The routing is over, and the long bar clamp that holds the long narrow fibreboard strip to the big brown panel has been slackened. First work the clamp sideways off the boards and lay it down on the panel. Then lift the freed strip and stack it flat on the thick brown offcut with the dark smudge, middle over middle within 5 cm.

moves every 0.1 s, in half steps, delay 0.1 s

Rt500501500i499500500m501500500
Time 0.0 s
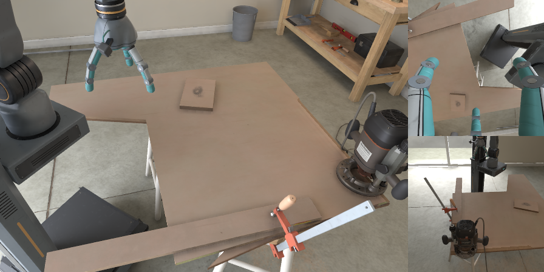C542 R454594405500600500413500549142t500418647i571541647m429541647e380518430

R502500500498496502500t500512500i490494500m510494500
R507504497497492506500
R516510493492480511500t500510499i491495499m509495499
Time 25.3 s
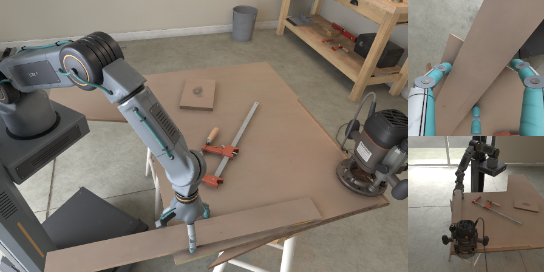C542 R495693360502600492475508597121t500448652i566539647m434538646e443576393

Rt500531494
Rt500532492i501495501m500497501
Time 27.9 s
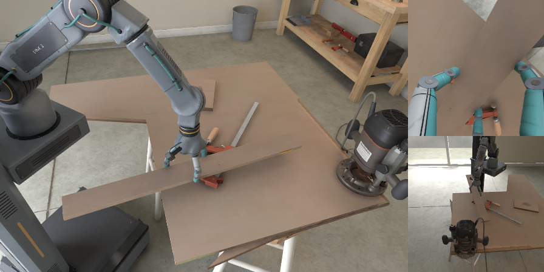C542 R495675410503600493459508591118t500457650i566545646m435544646e441555425

R496492642500486500500
R498494642500486498500
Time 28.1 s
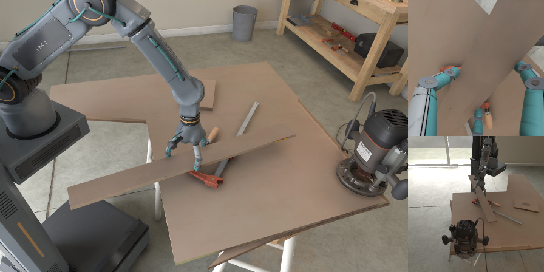C542 R495675422503600492455508589118t500457650i566545646m435544646e441554432

R498494642502486498500
R496494642502486498500
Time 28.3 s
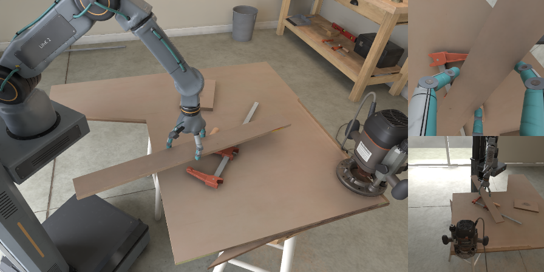C542 R496675433504600492452509587118t500457650i566545646m435544646e441554439

R496494642502486500500
R496494642502486500500
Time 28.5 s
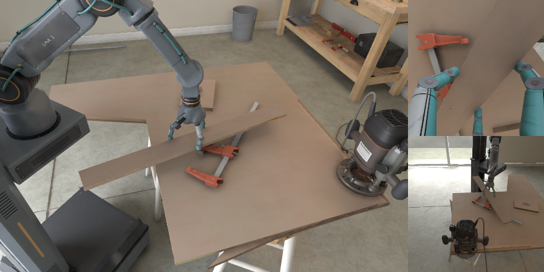C542 R496675448504600493448508585118t500457650i566545646m435544646e440554445

R498496642502484500500
R499496640500484498500
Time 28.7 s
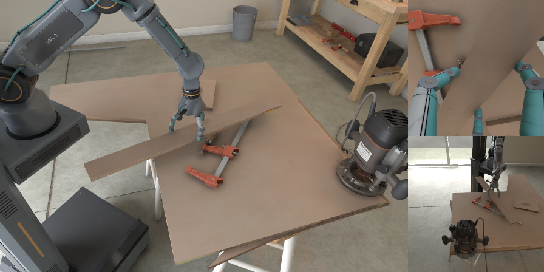C542 R496675459504600493444508583118t500457650i566545646m435544646e440555452

R497496640500484498500
R497494640500486498500
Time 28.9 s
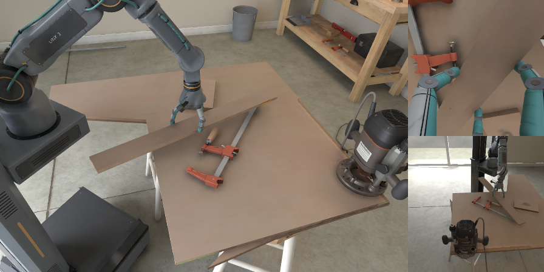C542 R496675470505600493441508580118t500457650i566545646m435544646e440557459

R497494640502486500500
R496494642502486500500
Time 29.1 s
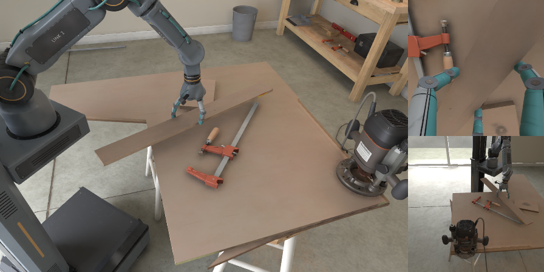C542 R496675479505600493438509578118t500457650i566545646m435544646e439559465

R496496642502486500500
R498498642502486498500
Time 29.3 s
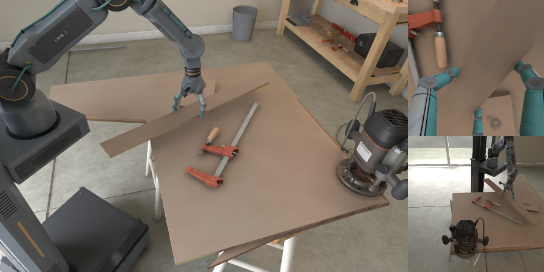C542 R496675493505600493435508575118t500457650i566545646m435544646e438562471

R499500640502486498500
R499506638502486498500
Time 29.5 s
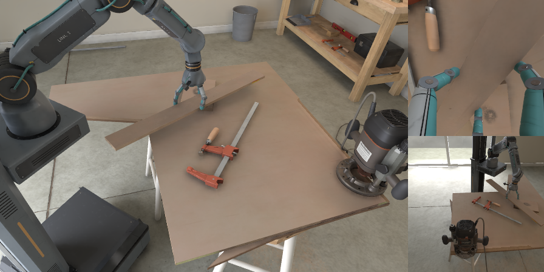C542 R497675502505600494432508573118t500457650i566545646m435544646e438566477

R497510636500486500500
R498514634500486500500
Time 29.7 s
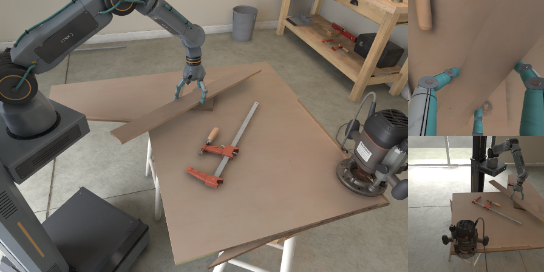C542 R497676513505600494430508571118t500457650i566545646m435544646e438572484

R498516624502488498500
R496514607502488498500
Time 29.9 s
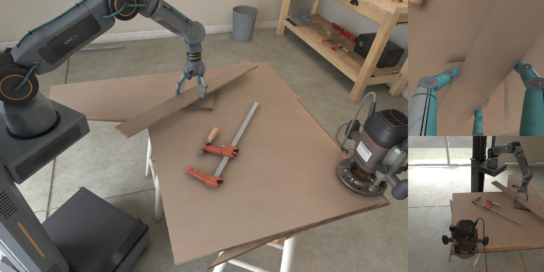C542 R497678527505600494426508567118t500457650i566545646m435544646e437579489

R497510583
R497506558502494498500
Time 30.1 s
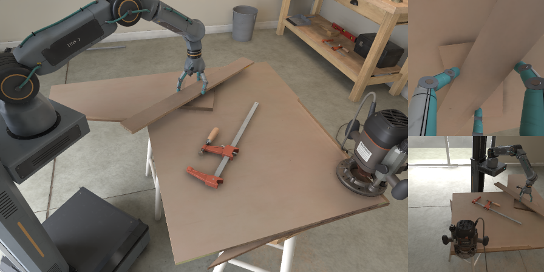C542 R497680533506600494425508565118t500457650i566545646m435544646e437585494

R499502536
hold
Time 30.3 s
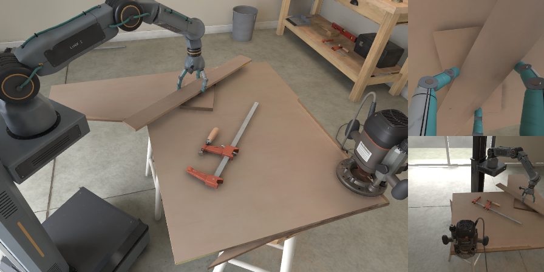C542 R497681537506600494424508564118t500457650i566545646m435544646e437588495

hold
hold
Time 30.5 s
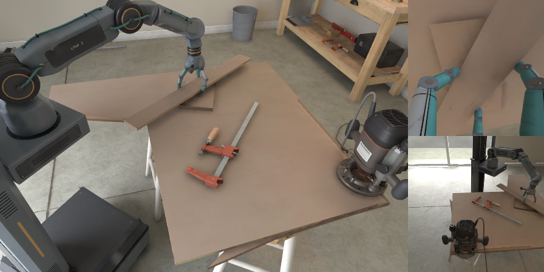C542 R497681539506600495424508564118t500457650i566545646m435544646e437589496

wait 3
R499492496
hold
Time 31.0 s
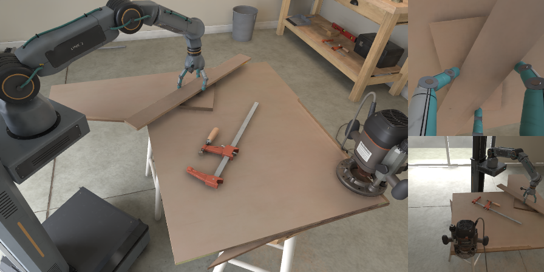C542 R497681539506600495424508564118t500457650i566545646m435544646e437589496

hold
hold
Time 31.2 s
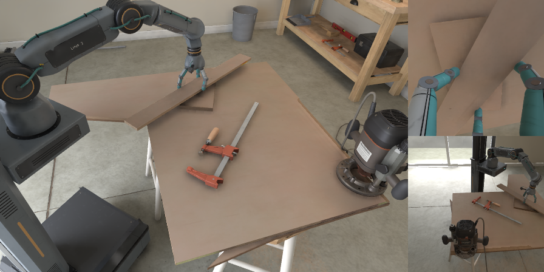C542 R497681539506600495424508564118t500457650i566545646m435544646e437588496

R500494498
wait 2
R498502498
R498512498
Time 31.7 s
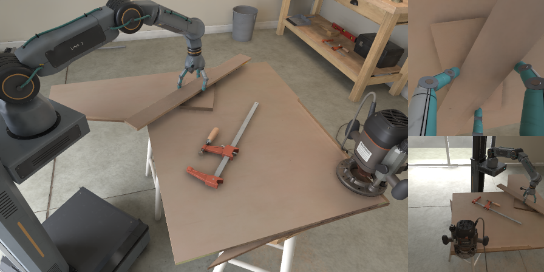C542 R497681539506600495424508564118t500457650i566545646m435544646e437589496

R498524498
R498532500
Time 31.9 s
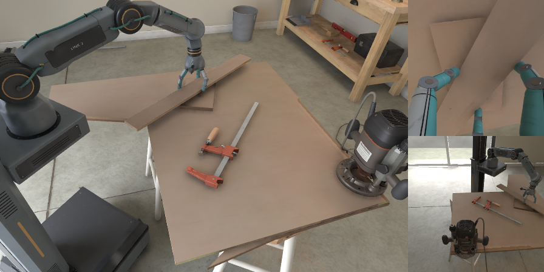C542 R497683539506600495424508564118t500457650i566545646m435544646e437590496

R498528500
R498518500
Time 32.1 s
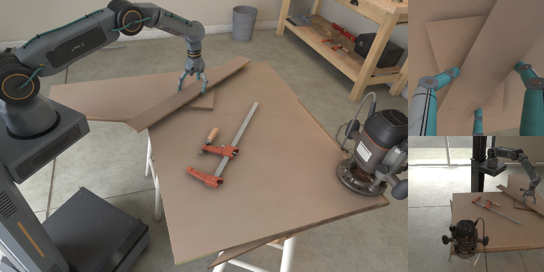C542 R497686539506600495424508564118t500457650i566545646m435544646e437592496

hold
R498500498
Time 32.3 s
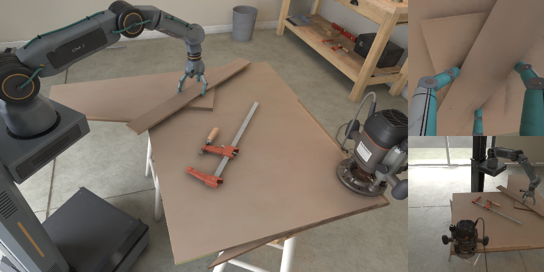C542 R497688539506600495424508564118t500457650i566545646m435544646e438592496

hold
hold
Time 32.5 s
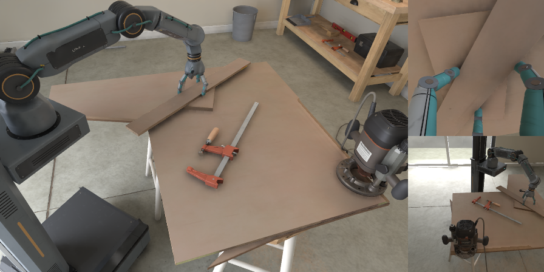C542 R497688539506600495424508564118t500457650i566545646m435544646e438592496

R498500498t500517496i500496500m500497500
Rt500501500i500500501m500500501
Rt500498500i502501500m498501500
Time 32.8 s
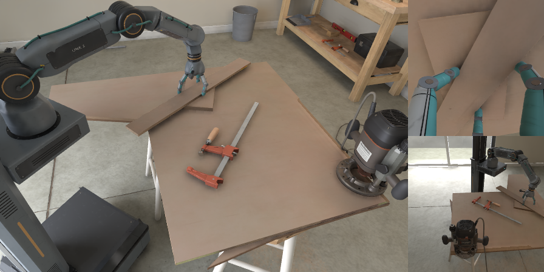C542 R497688539506600495424508564121t500457650i566547645m434546645e438593496

Rt500495501i503500501m497500501
Rt500484502i503498501m497498501
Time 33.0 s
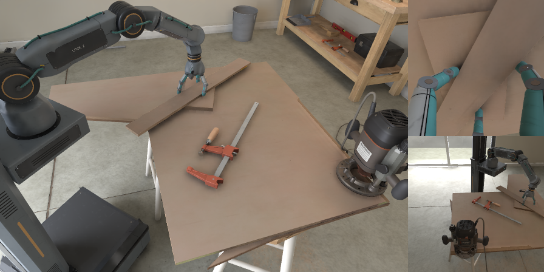C542 R497688539506600495424508564127t500453651i569547645m431547646e438593496

Rt500471499i502497501m498497501
Rt500474498i501496501m499496501
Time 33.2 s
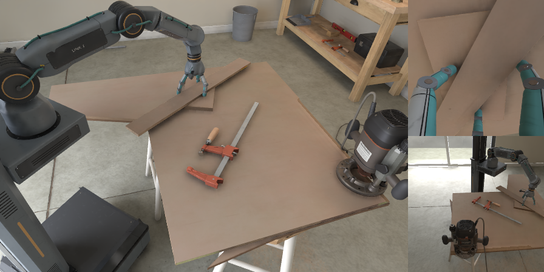C542 R497688539506600495424508564136t500439652i570546646m430546646e438593496

Rt500481496i501495501m499495501
Rt500490496i501494500m499495500
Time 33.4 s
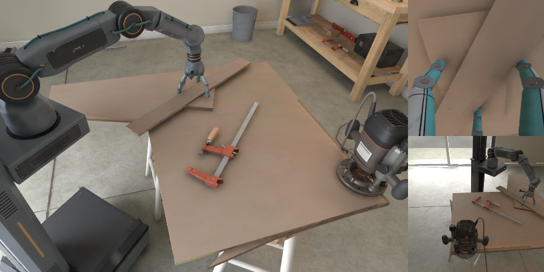C542 R497688539506600495424508564142t500423649i571544646m430544647e438592496

Ri501494500m498495500
Rm498495500
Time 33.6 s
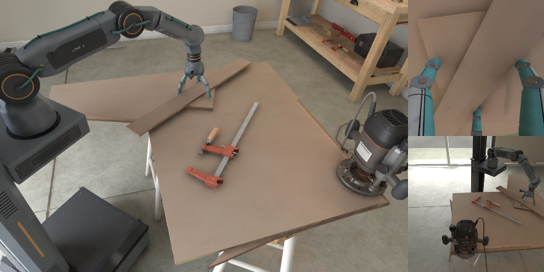C542 R497688539506600495424508564142t500420647i571541646m430541647e438592496

Rt500498500i501496501
R498494500t500499500i501498501
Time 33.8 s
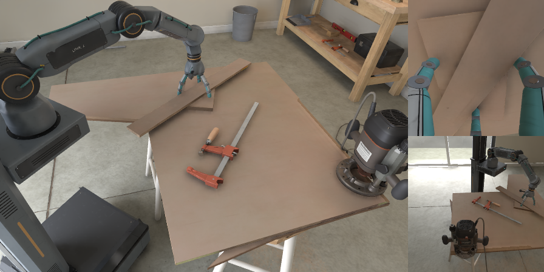C542 R497688539506600495424508564142t500418647i572539647m428539647e438592496

R496492501
R491482504m500499500
R487470506i499501500m501500500
